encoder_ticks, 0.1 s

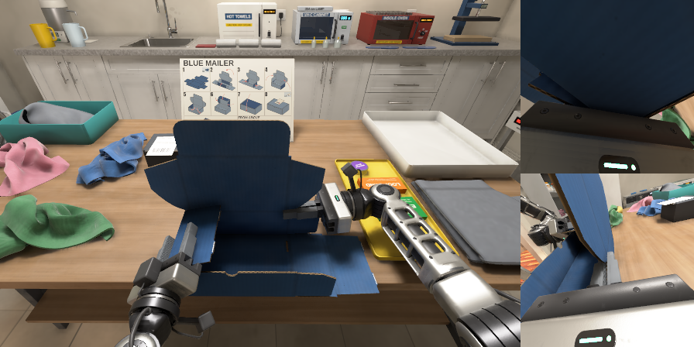R joints 39 17 -24 55 112 -85 89, 517 -60 877, -6 99 -10, 100 6 0, 3. L joints 18 45 -69 123 -57 -71 -50, 443 156 884, 100 1 -2, -2 80 -60, 52. Torso joints 382. Base. Camera 127 0 1271, 80 0 -59, 0 -100 0
2492,2240,1775,2673,3321,1085,3057,3,2258,2560,1263,3446,1395,1246,1484,52,382,0,0,2048

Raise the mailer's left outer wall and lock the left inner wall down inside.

2505,2234,1767,2653,3319,1068,3053,0,2288,2557,1252,3465,1501,1229,1304,52,383,0,0,2048
